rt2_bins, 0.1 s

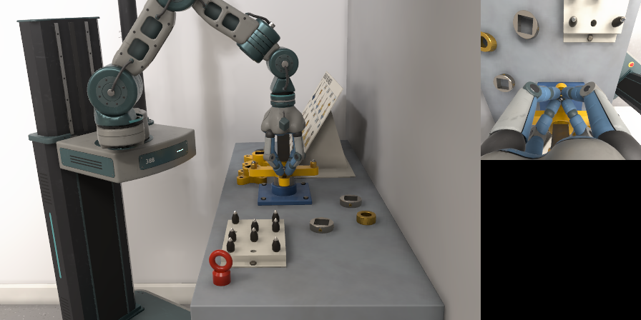R 482 148 104, 0 1 -100, -98 20 0, 10, tips 0 -14 156, 15 0 156, 0 14 156, -14 0 157. Base. Camera 1111 -841 482, -59 76 -29, 80 60 -4

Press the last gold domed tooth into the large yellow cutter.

0 128 128 124 128 128 128 255 128 128 128 128 129 129 128 128 128 128 129 128 128 128 128
